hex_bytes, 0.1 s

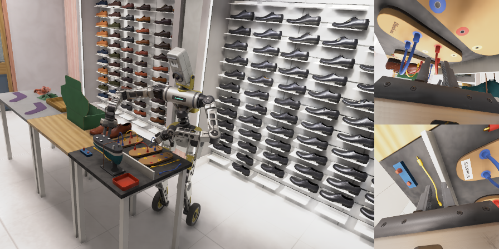R -506 833 1812, -14 97 -21, 77 24 59, 23. L -173 859 1778, -66 71 25, -37 -1 -93, 27. Base. Camera 944, 3 36 93, 100 -10 0

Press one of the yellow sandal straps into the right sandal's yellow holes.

85678C85F7D988F765CB8800800800800800800C03800800800
